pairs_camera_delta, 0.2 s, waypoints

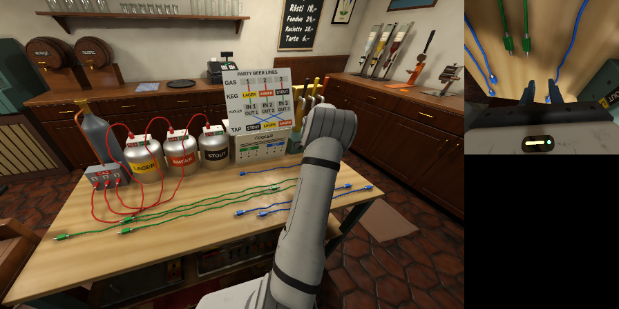R 430 20 845, 37 70 61, -45 -44 78, 27. Base. Camera 1396, 0 -80 -60

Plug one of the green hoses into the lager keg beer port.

position x=-60 y=+13 z=-32 rotation rx=-3.8 ry=-8.5 rz=-2.0 | base forward=+0 left=+0 turn_left=+0.0
